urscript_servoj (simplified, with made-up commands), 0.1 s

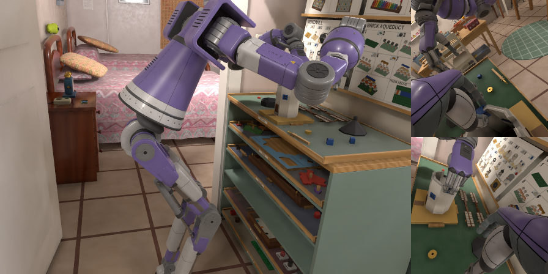R joints 83 53 -34 107 83 -84 -9, 513 -199 1020, 0 0 -100, 63 78 0, 68, tips 15 5 126, 23 87 126, 6 88 125, -10 40 66. L joints 88 26 -46 98 86 -90 -32, 483 13 984, 0 -1 -100, 4 100 -1, 15, tips 15 -31 124, 23 -62 125, 6 -61 125, -10 -43 55. Torso joints 407. Base. Camera -307 -1200 1235, 30 89 -35, 95 -30 5
right: servoj([1.4550, 0.9202, -0.5946, 1.8706, 1.4439, -1.4705, -0.1628])
right: rq_move(74)
right: set_thumb([0.015, 0.005, 0.126])
right: set_index([0.023, 0.087, 0.126])
right: set_middle([0.006, 0.088, 0.125])
right: set_ring([-0.010, 0.040, 0.066])
left: servoj([1.5418, 0.4483, -0.7996, 1.7065, 1.4954, -1.5636, -0.5583])
left: rq_move(215)
left: set_thumb([0.015, -0.031, 0.124])
left: set_index([0.023, -0.062, 0.125])
left: set_middle([0.006, -0.061, 0.125])
left: set_ring([-0.010, -0.043, 0.055])
set_torso([0.407])
set_base([0.000, 0.000, 0.0000])

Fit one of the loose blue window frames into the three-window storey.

right: servoj([1.3171, 0.9944, -0.5655, 1.8693, 1.4875, -1.3832, -0.3162])
right: rq_move(100)
right: set_thumb([0.015, 0.006, 0.124])
right: set_index([0.023, 0.078, 0.125])
right: set_middle([0.006, 0.076, 0.125])
right: set_ring([-0.010, 0.041, 0.065])
left: servoj([1.5861, 0.4394, -0.7832, 1.7051, 1.5181, -1.5949, -0.5212])
left: rq_move(194)
left: set_thumb([0.015, -0.026, 0.124])
left: set_index([0.023, -0.068, 0.125])
left: set_middle([0.006, -0.067, 0.125])
left: set_ring([-0.010, -0.042, 0.059])
set_base([0.000, 0.000, 0.0001])
